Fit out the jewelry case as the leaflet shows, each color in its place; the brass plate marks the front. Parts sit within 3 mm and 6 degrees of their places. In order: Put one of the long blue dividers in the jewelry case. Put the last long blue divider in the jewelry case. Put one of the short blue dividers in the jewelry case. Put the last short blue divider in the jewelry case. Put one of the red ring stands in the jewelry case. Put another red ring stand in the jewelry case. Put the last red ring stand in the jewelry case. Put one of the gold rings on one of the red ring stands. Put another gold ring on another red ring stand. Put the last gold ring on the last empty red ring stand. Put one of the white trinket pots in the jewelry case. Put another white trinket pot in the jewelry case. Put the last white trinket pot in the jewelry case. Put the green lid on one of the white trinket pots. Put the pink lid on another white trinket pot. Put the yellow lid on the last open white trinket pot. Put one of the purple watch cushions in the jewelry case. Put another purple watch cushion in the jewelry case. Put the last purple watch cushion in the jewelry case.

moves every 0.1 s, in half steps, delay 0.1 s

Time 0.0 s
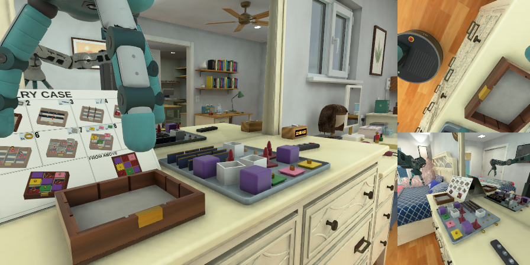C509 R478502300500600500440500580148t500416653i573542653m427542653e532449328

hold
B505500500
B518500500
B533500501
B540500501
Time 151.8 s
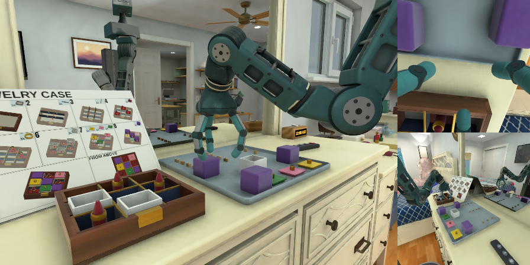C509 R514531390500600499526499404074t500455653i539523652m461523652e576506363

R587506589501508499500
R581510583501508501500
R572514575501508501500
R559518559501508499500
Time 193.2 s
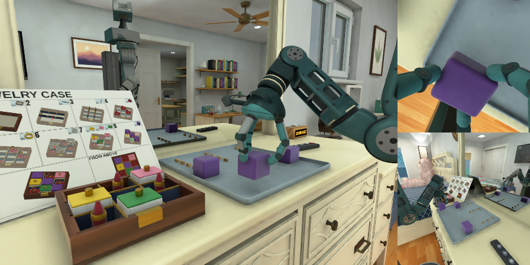C509 R531531383484599502577511563060t500462652i533519652m466519652e594519363

R401464447499496499500
R390480439499498499500
R387492439499502501500
R393500442499504501500
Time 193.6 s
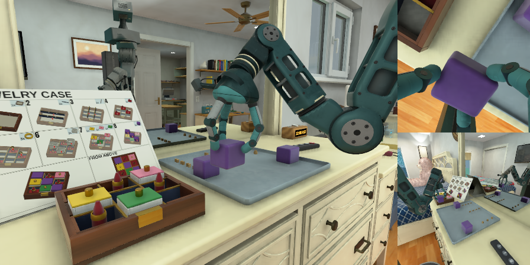C509 R509523371486599502576510564060t500462652i533519652m466519652e573514366

R403502446499506501500
R418504455499506501500
R436506466497506503500
R459510480
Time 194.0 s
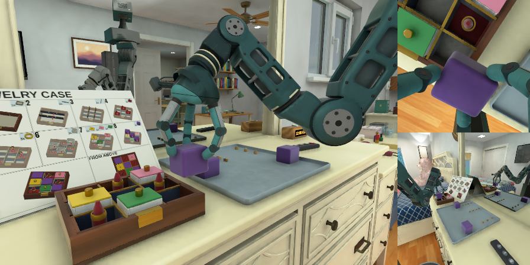C509 R490523360486599502578510561060t500462652i533519652m466519652e562509363

R479510491500502503500
R493506499
hold
R501502501
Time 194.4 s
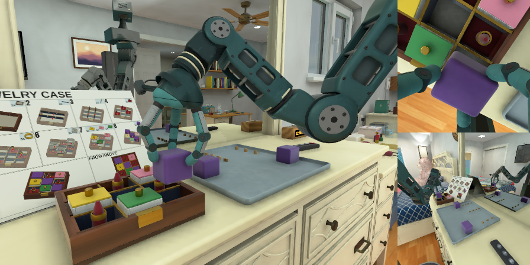C509 R485525358486599501579511560060t500462652i533519652m466519652e561508362

hold
R500500500
hold
R500504500499500499500
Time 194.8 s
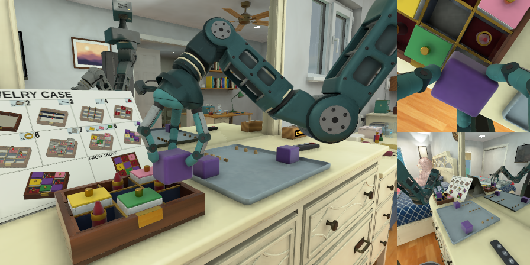C509 R486525358485599501579511560060t500462652i533519652m466519652e561509362

R500514500
R500524500499500499500
R500530500
R500528500
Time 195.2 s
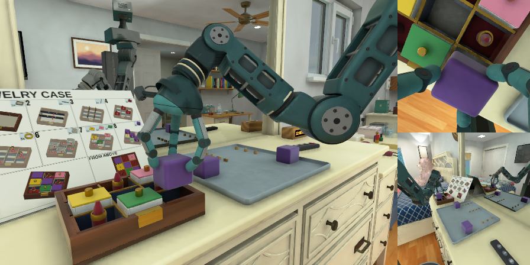C509 R485529358486599501579511560060t500462652i533519652m466519652e563509362

R500524500
R500524500i489495497m511495497
R500524500i489495497m511495497
R500524500i489495497m511495497
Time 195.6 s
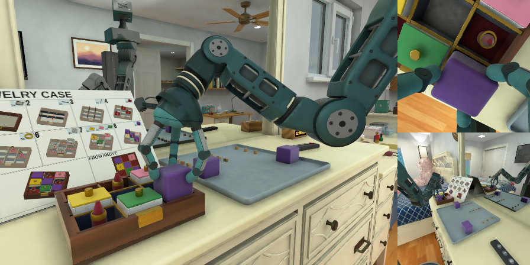C509 R485534358486599501579511560060t500462652i533519652m466519652e564510362

R500524500i489495497m511495497
R500522500i489495497m511495497
R500514500i489495497m511495497
R500506500i489495497m511495497
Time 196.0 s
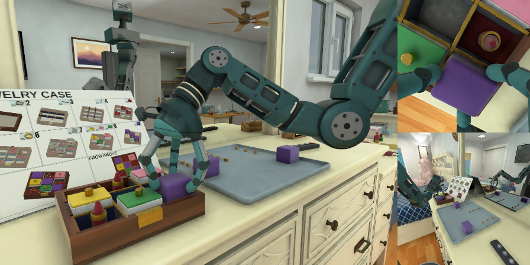C509 R485539358486599501579511560060t500462652i533519652m466519652e566511361

R500502500i489495497m511495497
Ri489495497m511495497
Rt500506499i489495497m511495497
Ri489495497m512495497
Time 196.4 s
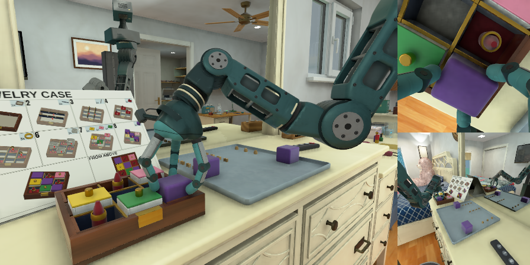C509 R485539358486599501579511560060t500462652i533519652m466519652e567511361

Rt500503500i494498499m506497499
R500498500t500500499i500500501m500500501
R500496500t500499500i501500500m499500500
R500494500t500498500i501501500m499501500
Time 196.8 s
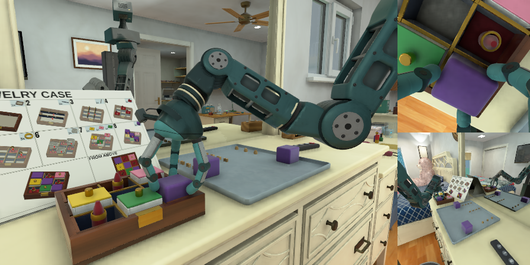C509 R485539358486599500579511560063t500461652i535520653m465520653e567512361

R500488500t500498500i501501499m498501499
R500478500t500497500i502501500
R503468503i502501500m498501500
R507464507499502499500t500498500i502501500
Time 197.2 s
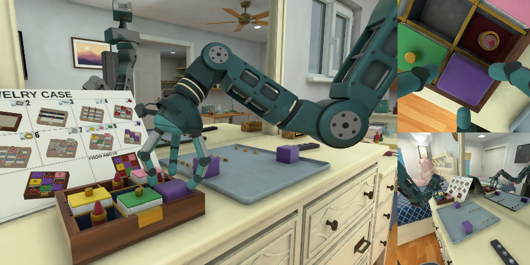C509 R485535358486599501579511560067t500458652i536521652m464521652e566511361

R523466522499504499500t500497500i503502500m497501500
R545472543499508499500
R569480566497512500500
R587484583494518500500
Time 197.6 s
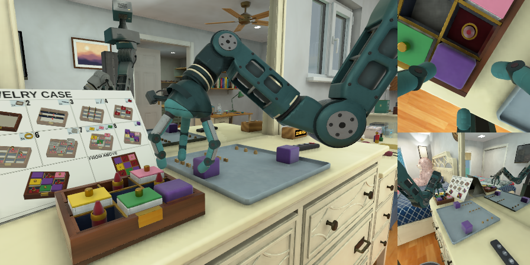C509 R494529366486599500582512556073t500455652i539523652m461522652e569512365

R595488591493520499500
R597492593494522497500
R595496591494526497500
R595498591494530497500
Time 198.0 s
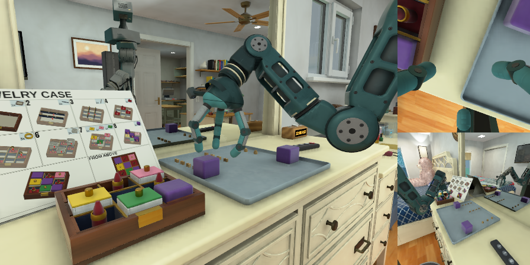C509 R511526383486599498589514543074t500455652i539523652m461523652e578515369

R597500593493532496500
R597500593493532496500
R595502591493534496500
R594502593493536496500
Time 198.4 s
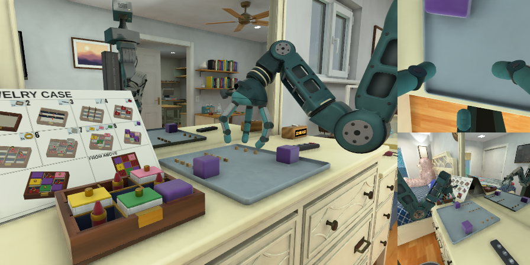C509 R531526402486599495597515521074t500455652i539523652m461523652e588517372

R594502593493538496500
R594502593493538496500
R595506591494536494500
R594508593494536494500
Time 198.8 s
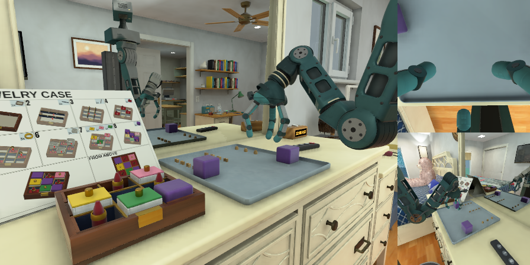C509 R554527423486599493599513491074t500455652i539523652m461523652e595516379

R593510591494534494500
R588512587493532496500
R578516575496528496500
R562522559497522497500
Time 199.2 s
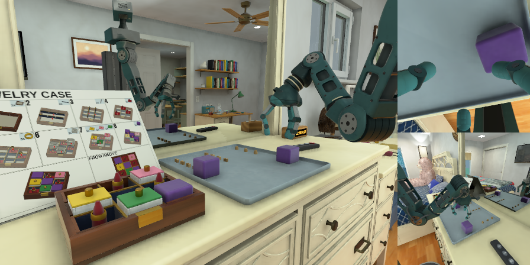C509 R570529439486599491595510470074t500455652i539523652m461523652e599514386

R542524540498514496500
R520522522500506497500
R506516508
R501510501
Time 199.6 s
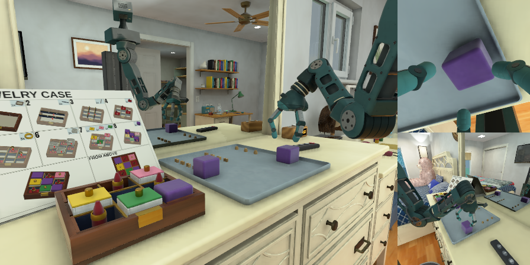C509 R577533446487599490592508462074t500455652i539523652m461523652e602513389

hold
hold
hold
R500516500500502500500
R499532499
